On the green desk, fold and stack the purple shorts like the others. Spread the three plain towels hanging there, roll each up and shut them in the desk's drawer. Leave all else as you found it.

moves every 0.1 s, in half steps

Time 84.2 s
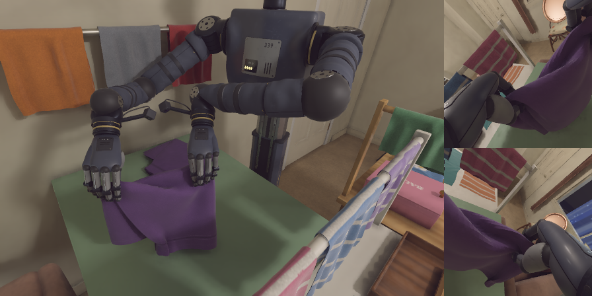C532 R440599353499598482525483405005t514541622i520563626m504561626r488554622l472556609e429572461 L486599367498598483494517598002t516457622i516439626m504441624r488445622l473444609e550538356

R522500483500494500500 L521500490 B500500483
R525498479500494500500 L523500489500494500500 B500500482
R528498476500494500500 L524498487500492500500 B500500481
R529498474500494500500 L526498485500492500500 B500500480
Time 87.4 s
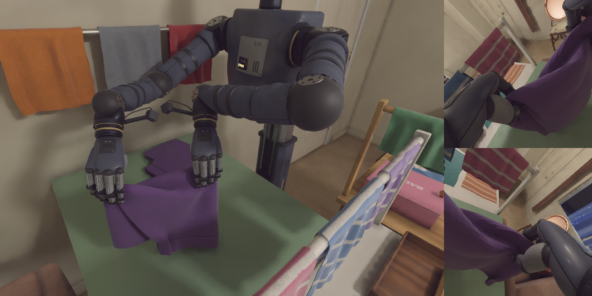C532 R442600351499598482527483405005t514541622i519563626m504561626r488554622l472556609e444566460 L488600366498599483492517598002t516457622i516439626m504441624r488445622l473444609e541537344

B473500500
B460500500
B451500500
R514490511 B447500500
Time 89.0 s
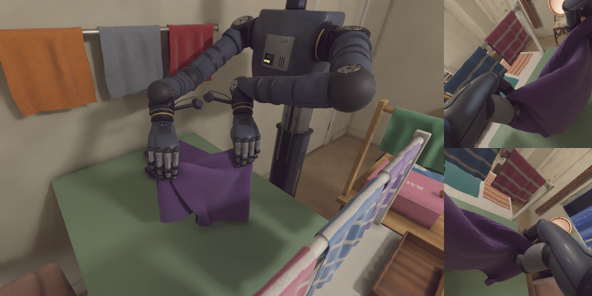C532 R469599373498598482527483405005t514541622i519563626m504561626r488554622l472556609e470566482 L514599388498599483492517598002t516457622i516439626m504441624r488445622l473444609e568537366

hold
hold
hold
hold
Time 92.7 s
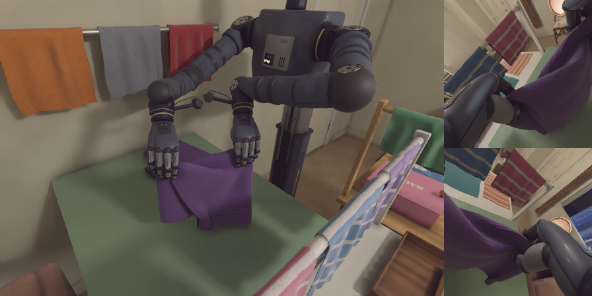C532 R469599373498598482527483405005t514541622i519563626m504561626r488554622l472556609e470566482 L514599388498599483492517598002t516457622i516439626m504441624r488445622l473444609e568537366

Re529526490
Re536528488
R502498500e536526486
Re536524486
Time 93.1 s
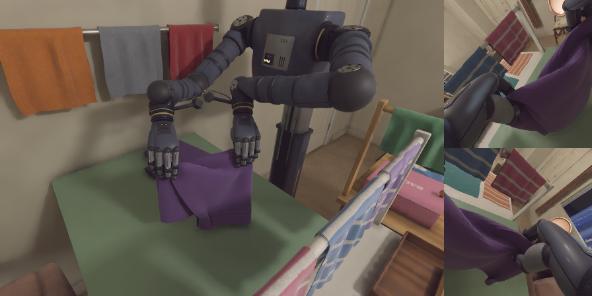C532 R469599373499598482527483405005t514541622i519563626m504561626r488554622l472556609e478572479 L514599388498599483492517598002t516457622i516439626m504441624r488445622l473444609e568537366

Re538520484
Re532514485
hold
hold
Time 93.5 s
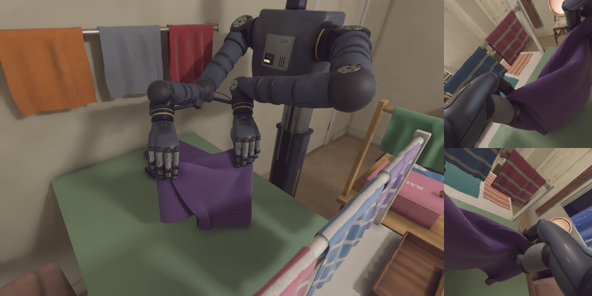C532 R469599373499598482527483405005t514541622i519563626m504561626r488554622l472556609e484575477 L515599388498599483492517598002t516457622i516439626m504441624r488445622l473444609e568537366

hold
hold
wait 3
R478498515498508500500e481506520 L479498503498508500500e482486506
R454498531496516501500e459506544 L455498506496514501500e467480511
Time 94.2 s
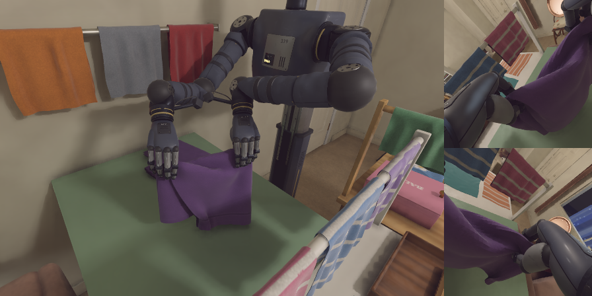C532 R467599374498598482525483405005t514541622i519563626m504561626r488554622l472556609e482575479 L513599388498598483495517598002t516457622i516439626m504441624r488445622l473444609e566536367

R444500538496518501500e458506550 L444498510496518501500
R446500539496518499500e472510543 L444498512496518499500
R448500537496518499500 L449498509496518499500
R451498534496516499500t506530484 L452496505496518501500
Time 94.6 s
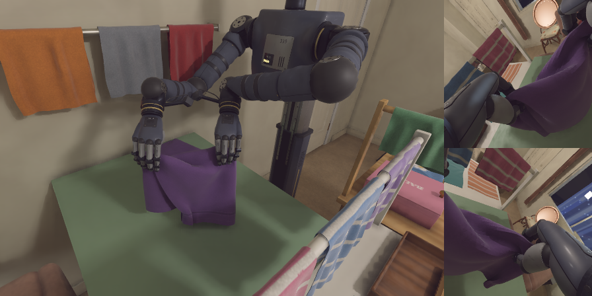C532 R455599383495598479511479403005t513541622i519562626m504561626r488554622l472556609e475578489 L500599390495598480508520598002t517457622i516439626m504441624r488445622l473444609e559534370

R451498534496516499500e474502541 L452496505496518501500
R449498535496518501500e470498542 L449498507498518502500
R446498537496518501500 L447498508498516502500
R449498535496518501500r500499500 L449498509496516501500
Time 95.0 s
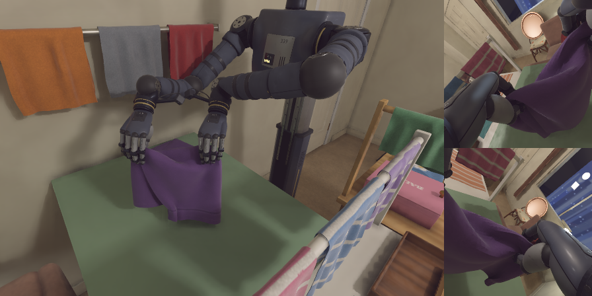C532 R443599390492597477498476403005t512542622i519562626m504561626r488554622l472556609e470578497 L489599391492597478521523595001t517456622i516439626m504441624r488445622l473444609e553533373

R449498535496518501500 L449498507496518501500
R451498534496518501500l500499500 L452498505496518501500
R449498534496518501500 L451496507495518503500e478490515
R449498535496518499500t508531484 L449496507496518501500e480490514
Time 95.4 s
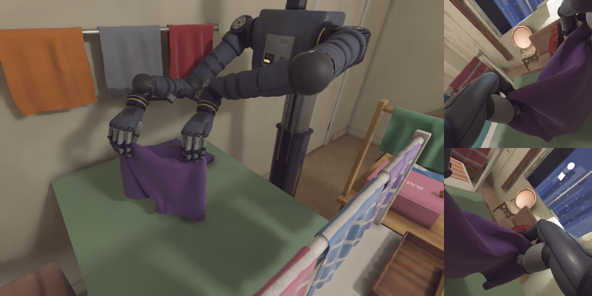C532 R432598398488596475485473405005t512542622i519562626m504561627r487554622l472555609e469580504 L477599393489596476533526591001t518456622i516439626m504441624r488445622l473444609e548531377

R449500535496516499500 L449498507496518501500e478494517
R447498535496516501500i500478491m500486494 L449498507496518501500
R449498535496518501500 L449496507498518502500r500501500
R451498536496518501500 L451498507498516502500
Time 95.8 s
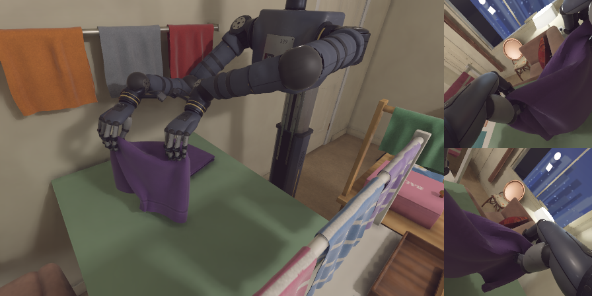C532 R420598406484595473473470409005t510542622i518562626m503562627r487554622l472555609e467581509 L465598394485596475546529584001t518456622i516439626m504441624r488445622l473444609e543531380

R451498534496518501500 L451498507496516501500
R452498532498518502500 L454498506496516501500
R470500522 L472498504498510502500
hold
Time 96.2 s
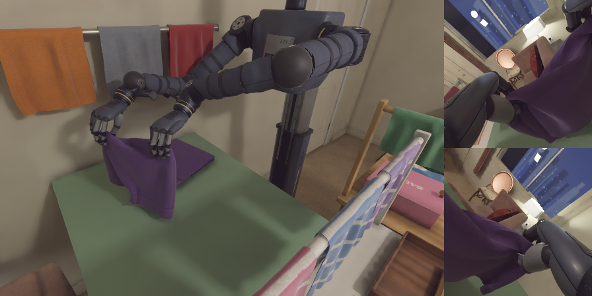C532 R410599412481594473463468413005t510542622i518561625m503562627r487554622l472555609e466581512 L455598396482595474554531578001t519456622i516439626m504441624r488446622l473444609e540531384

L502500498
R502496498
R500496500498502500500
L502498500
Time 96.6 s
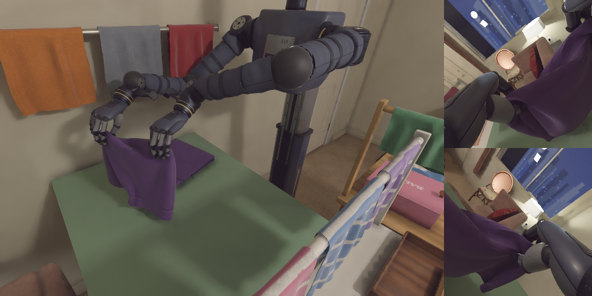C532 R410598412481594473462468413005t510542622i518561625m503562627r487554622l472555609e466581512 L456598395482595474554532578001t519455622i516439626m504441624r488446622l473444609e540531384

R500500500500500500500
hold
R502498500
Ri502478491
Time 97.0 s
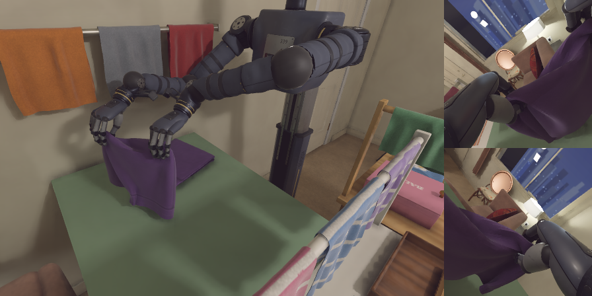C532 R410598412481594473463468413005t510542622i518561625m503562627r487554622l472555609e466581512 L456598395482595474554532578001t519455622i516439626m504441624r488446622l473444609e540531384

hold
hold
Ri499478491
hold
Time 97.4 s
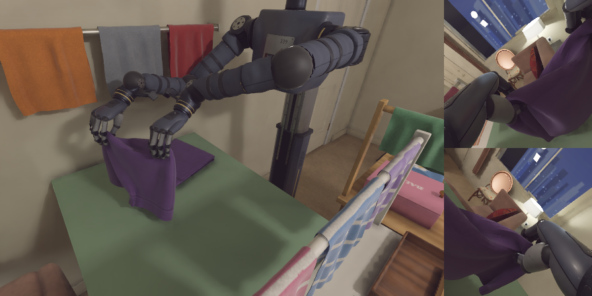C532 R410598412481594473462468413004t511542622i522561626m503562627r487554622l472555609e466581512 L456598395482595474554532578000t519455622i516439626m504441624r488446622l473444609e540531384

hold
hold
hold
hold
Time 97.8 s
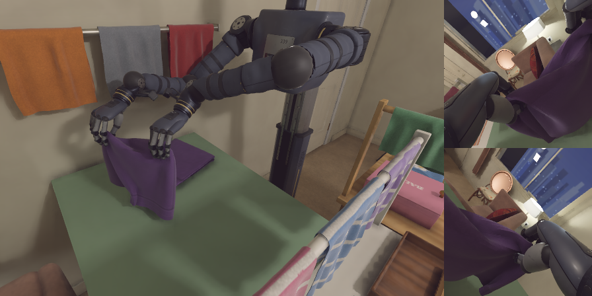C532 R410598412481594473462468413004t511542622i522561626m503562627r487554622l472555609e466581512 L456598395482595474554532578000t519455622i516439626m504441624r488446622l473444609e540531384

hold
hold
hold
hold
hold
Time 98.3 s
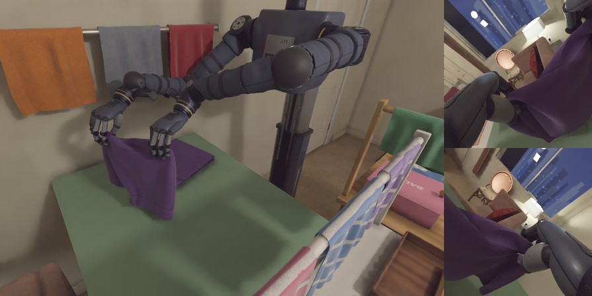C532 R410598412481594473462468413004t511542622i522561626m503562627r487554622l472555609e466581512 L456598395482595474554531578000t519455622i516439626m504441624r488446622l473444609e540531384

hold
hold
hold
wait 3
Re513510487
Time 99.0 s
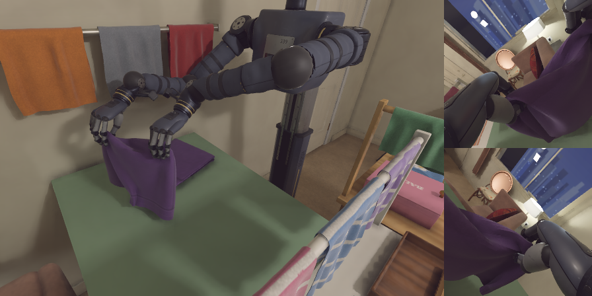C532 R410598412481594473462468413004t511542622i522561626m503562627r487554622l472555609e466581512 L456598395482595474554532578000t519455622i516439626m504441624r488446622l473444609e540531384

Re529520472
Re537522465
Re537520463
Re536518461
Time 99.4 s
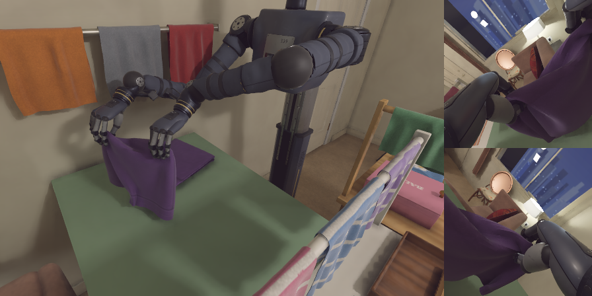C532 R410598412481594473462468413004t511542622i522561626m503562627r487554622l472555609e474586505 L456598395482595474554532578000t519455622i516439626m504441624r488446622l473444609e540531384

Re533514462
hold
hold
hold
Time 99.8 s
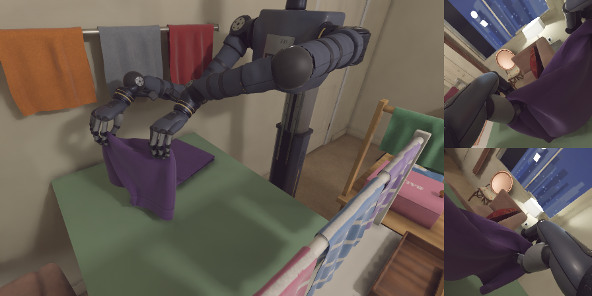C532 R410598412481594473462468413004t511542622i522561626m503562627r487554622l472555609e478588501 L456598395482595474554531578000t519455621i516439626m504441624r488446622l473444609e540531384

hold
hold
hold
R500496500e499508496 Le500498498
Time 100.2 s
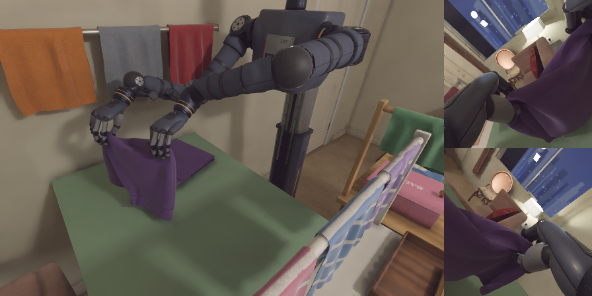C532 R410598412481594473462468413004t511542622i522561626m503562627r487554622l472555609e478588501 L456598395482595474554531578000t519455621i516439626m504441624r488446622l473444609e540531384

Re495516493 Le503502497
Re493520494 L500496500e503508497
R500496500e491522494 Le505510495
Re491524494 Le505514495
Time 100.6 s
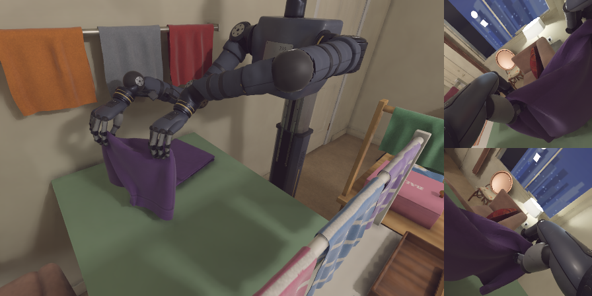C532 R410598412481594473462468413004t511542622i522561626m503562627r487554622l472555609e477592499 L456598395482595474554531578000t519455621i516439626m504441624r488446622l473444609e541533383

Re489524493 Le505516495
Re489524493 Le505514495
Re490524491 Le505516497
Re490524491 Le505516497
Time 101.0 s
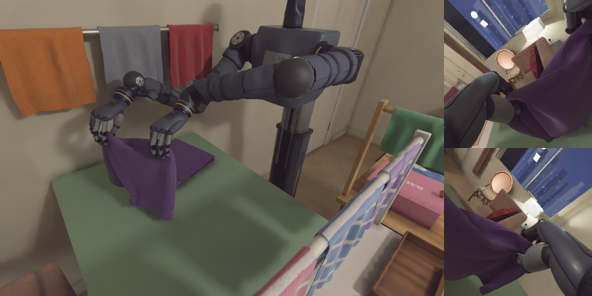C532 R410598412481594473462468413004t511542622i522561626m503562627r487554622l472555609e474597498 L455598395482595474554532578000t519455621i516439626m504441624r488446622l473444609e542537382

Re489522493 L502500500e505514497
Re491518494 Le505512497
R502500500e493514494 Le504510499
Re495510497
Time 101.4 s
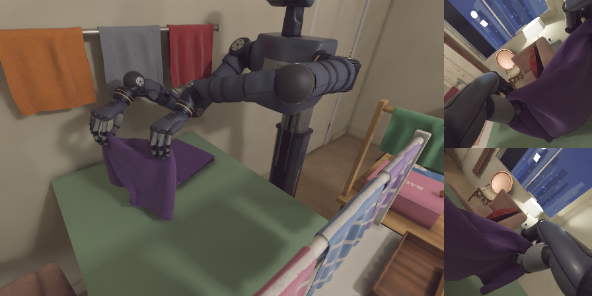C532 R410598412481594473462468413004t511542622i522561626m503562627r487554622l472555609e472602496 L456598395482595474554531578000t519455621i516439626m504441624r488446622l473444609e542540382

hold
R500498502
hold
hold
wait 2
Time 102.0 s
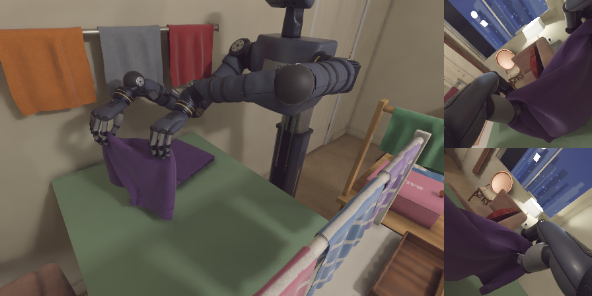C532 R410598412481594473462468413004t511542622i522561626m503562627r487554622l472555609e472602496 L456598395482595474554532578000t519455622i516439626m504441624r488446622l473444609e543540382

R479504528498508502500e484506535 L467504511498508502500
R456508556493516505500e481514555 L435508522495516503500
R448510568493518505500 L427510531493520505500
R450512565493518503500 L435510532493520505500
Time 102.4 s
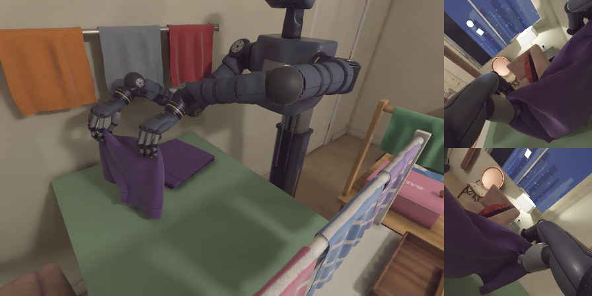C532 R403600421476593472455464418004t510542622i522560626m503562627r487554622l472555609e470605505 L444600399478594473561535571000t519455621i515439626m504441624r488446622l473444609e537543387

R461514555493518505500 L448512529493518505500
R469514546493518505500 L459514526492518506500m501507497
R472514541493518505500 L468516525494520507500e486510517
R477518536493518505500 L474516525495518505500
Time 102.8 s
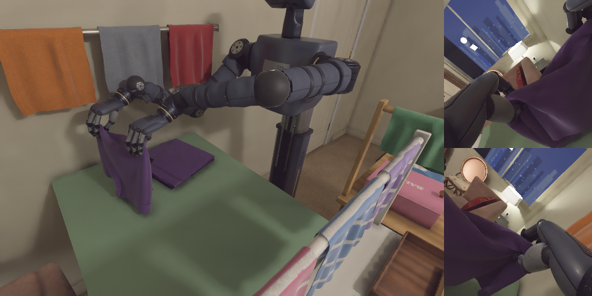C532 R394603432469590471446458427004t510542622i522560626m503562627r487554622l472555609e472609511 L434603405470592473569540560000t519455621i516439626m504441624r488446622l473444609e532546393

R486520534492512506500 L484516527492512506500
R496520534492506506500r500499499e513514515 L493522529492506506500m500507497e491530512
R506520538492504506500e529526535 L505524534492504506500e494542509
R517524543492502508500e535532545 L512524538492502508500e499548506
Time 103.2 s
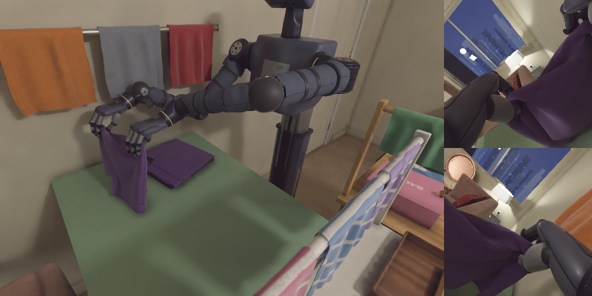C532 R393608440463587468443451434004t509542622i522560626m503562627r487554622l472555609e477614517 L432608412465588469571546553000t520455621i515439626m504442624r488446622l473444609e530552395

R526528549492502508500t510531484 L521526544492502508500i504525490e503558505
R532528550492504506500 L528530547492504506500e507564504
R539532552492504506500m502485493l500499500 L538532550492504506500e512566503
R545534553492502506500r500498500 L548532552492502508500e515576507
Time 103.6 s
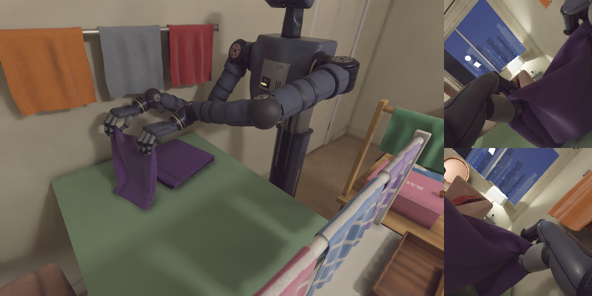C532 R399614451457583463444444438003t509543622i522560626m504562627r487554622l472555609e488622529 L438614422459584465570553548000t524455621i524439626m504442624r488446622l473444609e532566396

R553534555492502506500m501484493 L555534556492502508500t496472485m501507497r500501500l500501500e518576510
R552532551492504506500 L555534554492504506500e520572513
R534520530495502505500 L535520535e514546509
L512506511t496472484
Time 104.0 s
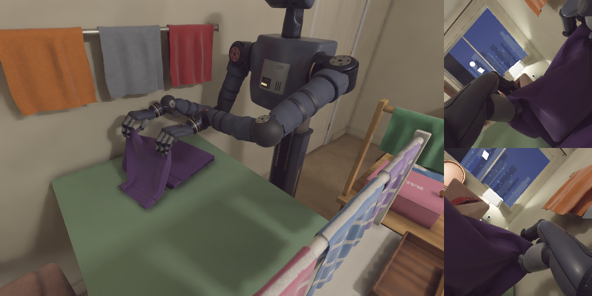C532 R409620461453579460446438442003t509543622i522560626m504563628r487553622l472554609e502627540 L448620432455581462568559544000t525455622i524438627m505443624r488447622l473445609e535580398

R498502500 L500502500500500500500i495526489
hold
hold
Lt496472484
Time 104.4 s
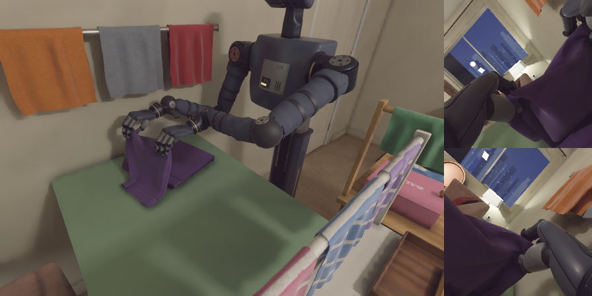C532 R409621461453579460446439442003t509543622i522560626m504563628r487553622l472554609e502627540 L448621432455581462568559544000t525455622i524438627m505443624r488447622l473445609e536580399

hold
hold
hold
hold
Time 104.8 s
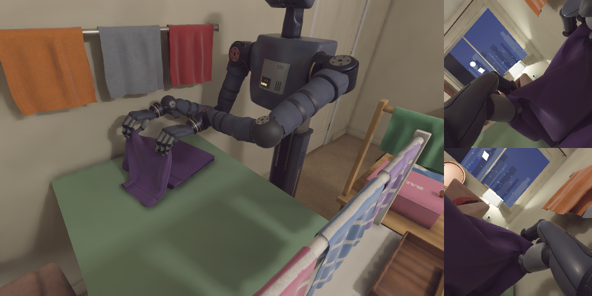C532 R409621461453579460446439442003t509543622i522560626m504563628r487553622l472554609e502627540 L448621432455581462568559544000t525455622i524438627m505443624r488447622l473445609e535580399

R502498500
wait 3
R500500500 L500498498
R498500498 L499498496 B498500500
R495498493 L497500495 B497500499
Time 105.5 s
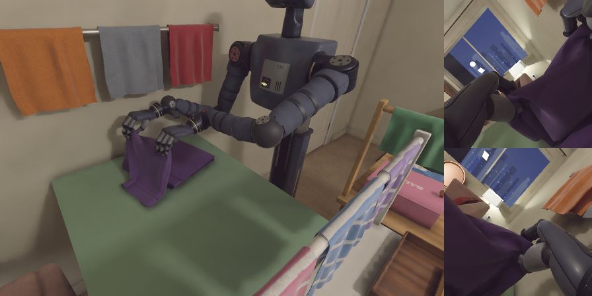C532 R409621461453579460446439442003t509543622i522560626m504563628r487553622l472554609e502627540 L448621432455581462568559544000t525455622i524438627m505443624r488447622l473445609e536580399

R494498492 L495498495 B496500498
R492498492 L492498492 B494500498
R490500490 L491500488 B492500498
R489498485 L489498485 B491500497
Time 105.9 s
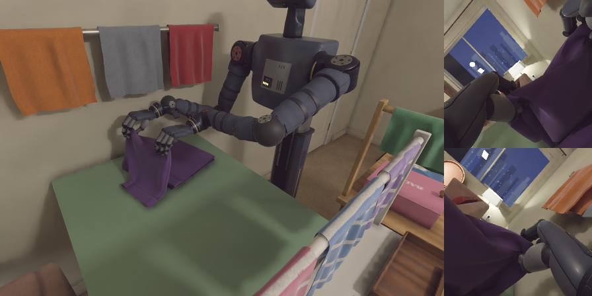C532 R409621461453579461446439442003t509543622i522560626m504563628r487553622l472554609e503627540 L447621432455581462568559544000t525455622i524438627m505443624r488447622l473445609e537580400

R488496483498498500500 L487498485500498500500 B490500497
R484498482 L486498482 B489500497
R482498479 L484500480 B488500497
R483500478 L483498478 B486500496
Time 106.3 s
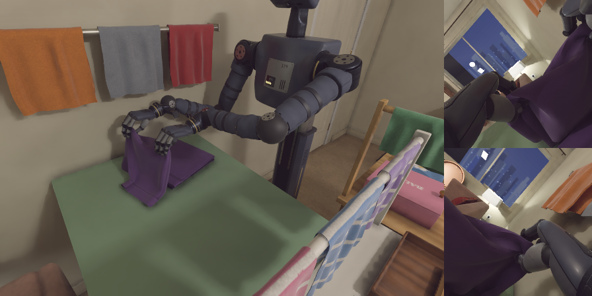C532 R408621461453579460446439443003t509543622i522560626m504563628r487553622l472554609e503625540 L447621433455581462568559544000t525455622i524438627m505443624r488447622l473445609e540579403

R481498475500498500500 L483498476500498502500e497490497 B485500496
R482496473 L483498476 B485500495
R480498473 L481498475 B485500495
R478500470500498502500 L480498473500498500500 B485500496
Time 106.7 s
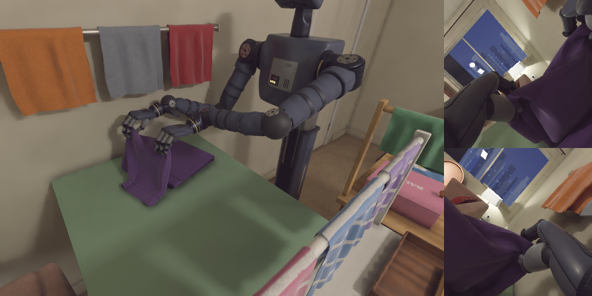C532 R408621462453579460445439443003t509543622i522560626m504563628r487553622l472554609e504624540 L447621433454580462568559543000t525455622i524438627m505443624r488447622l473445609e544578408

R478498470 L480498471 B484500496
R478498470500498500500 L480498473 B484500495
R480498471 L482498473500498500500 B484500495
R478498472 L482498473e496492501 B484500496
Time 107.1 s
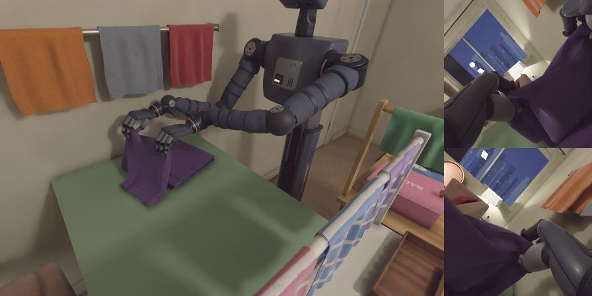C532 R408621462453579460445439443003t509543622i522560626m504563628r487553622l472554609e504621541 L447621433455581462568559544000t525455622i524438627m505443624r488447622l473445609e548577413

R478500470500498500500 L480500473500498500500e496490501 B484500496
R480498471 L482500473 B485500496
R482498473 L483498476 B486500496
R481498475500498502500 L483498476 B486500496
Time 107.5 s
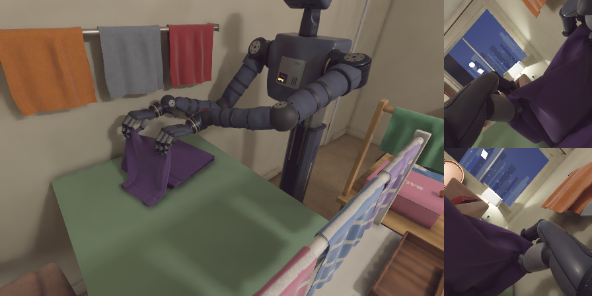C532 R408621462453579460445439443003t509543622i522560626m504563628r487553622l472554609e505618541 L447621433454581462568559543000t525455622i524438627m505443624r488447622l473445609e551576418

R483498476 L485498476500498502500 B487500496
R485498478 L488498481 B488500496
R486500478500498500500 L488500483500498500500 B490500497
R488500479 L490500481 B491500498
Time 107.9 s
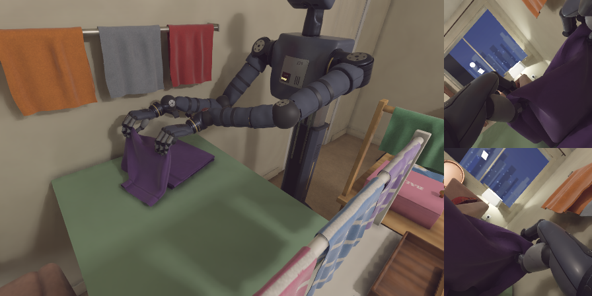C532 R408621462453579460446439442003t509543622i522560626m504563628r487553622l472554609e506615541 L447621433454580462568559544000t525455622i524438627m505443624r488447622l473445609e554576422

R489500483 L492498482 B492500498
R493498486 L493498484 B493500498
R496498489 L496498491500498500500 B495500499
R498498491500498500500 L497498493 B497500499
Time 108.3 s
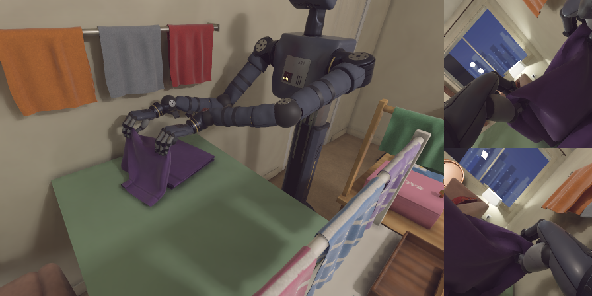C532 R409621462453579460446439443003t509543622i522560626m504563628r487553622l472554609e507613541 L447621433455581462568559544000t525455622i524438627m505443624r488447622l473445609e555576425

R497498493 L499500494 B498500500
R499500496 L501500494
hold
hold
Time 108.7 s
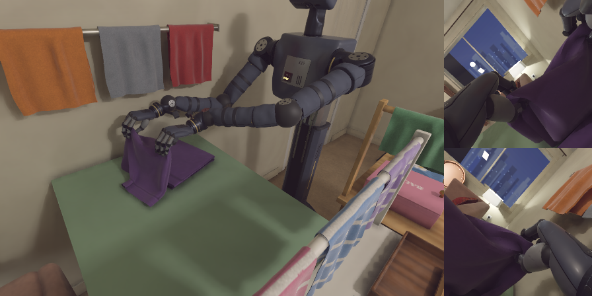C532 R409621461453579460446439442003t509543622i522560626m504563628r487553622l472554609e506612541 L448621432455581462568559544000t525455622i524438627m505443624r488447622l473445609e556576425

hold
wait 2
R512506517500500502500 L512506517e506518501
R525514534497502503500 L523514534498502502500e514534503
R529516542 L528518539495502503500
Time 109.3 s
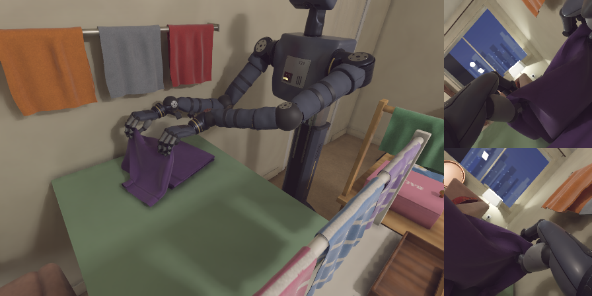C532 R411623465452578460446438443003t509543622i522560626m504563628r487553622l472554609e509615544 L450623436454580462568559543000t525455622i524438627m505443624r488447622l473445609e557580425

R529514542498500502500 L528516539497502503500
R528518539497500503500 L526518539497502503500
R526518539497502503500 L525518536
R526516537498502502500 L525516536498502502500e514534511
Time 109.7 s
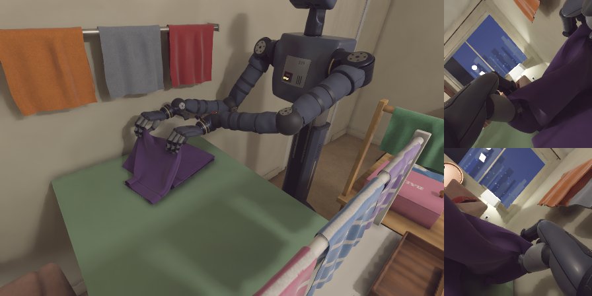C532 R417626473450576459447436445003t509543622i522560626m504563628r487553622l472554609e516620553 L456626444452578460567562541000t525455622i524438627m505443624r488447622l473445609e559584426

R526516537498502502500i498479491 L526518537498502502500e519546515
R526516537497502503500 L527518535498502502500e519542515
R525518534497500503500i496479491 L525516534497502503500
R525518534497500503500 L525518534497502503500
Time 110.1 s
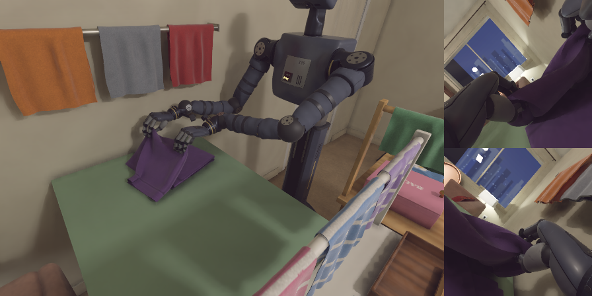C532 R423630481448574458448433447001t508543622i525557625m504563628r487553622l472554609e523623562 L461630452450577460567564539000t525455622i524438627m505443624r488447622l473445609e563593429

R525518534498502502500t511530484 L525520534498502502500e513528515
R523518534498502502500 L525518534498502502500e516536518
R523518532498502502500 L525516532498502502500e514530518
R523518532498502502500 L524516530498502502500
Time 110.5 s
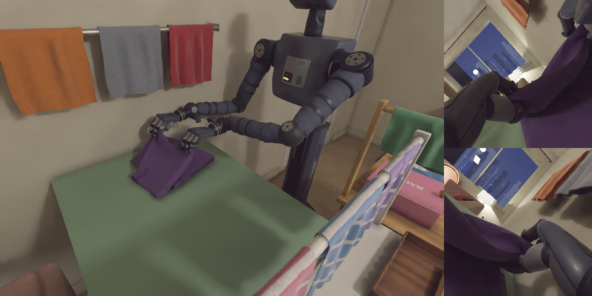C532 R428635489446573457448432449002t506544621i520558625m504563628r487553622l472554609e529625569 L466634459449575459566565537000t525455622i524438627m505443624r488447622l473445609e566600433

R523518532498500502500 L523518532497502503500e514526520
R523520532498500502500 L523520532e519532523
R522516528498502502500 L522518530498500502500e514524520
R512508517498502502500 L514508518e506512510
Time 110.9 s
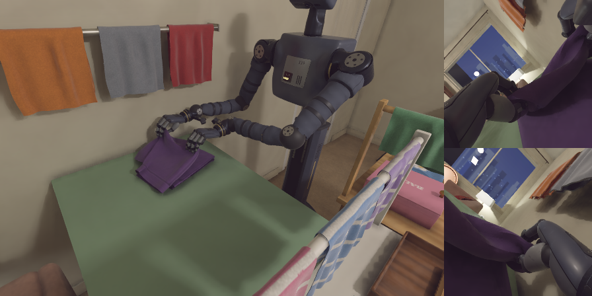C532 R433638496445571457449430450002t506544621i520558625m504563628r487553622l472554609e535625577 L471639466447574458565567535000t525455622i524438627m505443624r488447622l473445609e569605437

hold
R500502500m501483492
hold
hold
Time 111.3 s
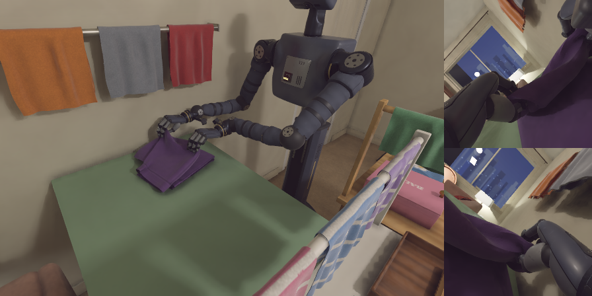C532 R433639496445571456449430451002t506544621i520558625m503563628r487553622l472554609e535625578 L472639467447573458565567535000t525455622i524438627m505443624r488447622l473445609e569606438

R502498500
R503500503 L504500501
R515506514 L515506514
R529512525500500502500 L531514528498502502500e519522515
